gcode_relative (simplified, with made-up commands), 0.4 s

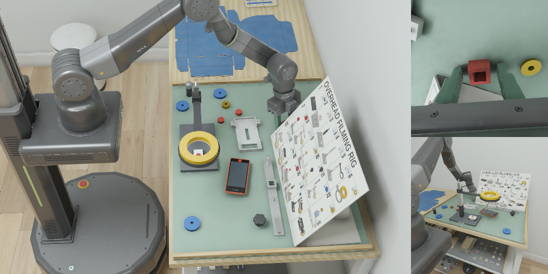R 724 25 26, 11 -17 -98, 84 55 0, 48. Base. Camera 411 -1125 1285, 2 66 -75, 100 -4 -1

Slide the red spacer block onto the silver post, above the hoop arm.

G91 G1 X0.3 Y-0.2 Z0.1 A0.0 B0.0 C0.0 S7.8
